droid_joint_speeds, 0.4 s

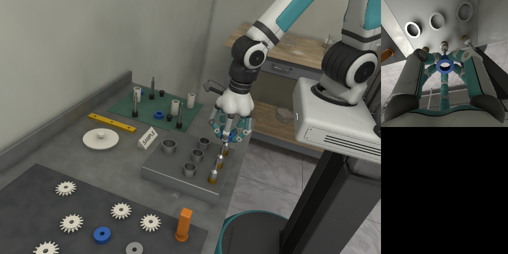R joints -36 10 136 0 34 -160, 349 209 177, 0 0 -100, -96 -29 0, 33, tips 0 -23 147, 24 -7 146, 15 21 147, -15 21 146, -22 -7 146. Torso joints 734. Base. Camera 329 923 638, 15 -82 -54, -95 -27 15

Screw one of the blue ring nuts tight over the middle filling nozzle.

[-0.01, 0.25, 0.00, 0.01, -0.26, -0.03, 0.88, 0.000, 0.000, 0.000, 0.000, 0.000, 0.000, 0.000, 0.000, 0.000, 0.000, 0.000, 0.000, 0.000, 0.000, 0.000, 0.000, 0.000, 0.000, 0.000]
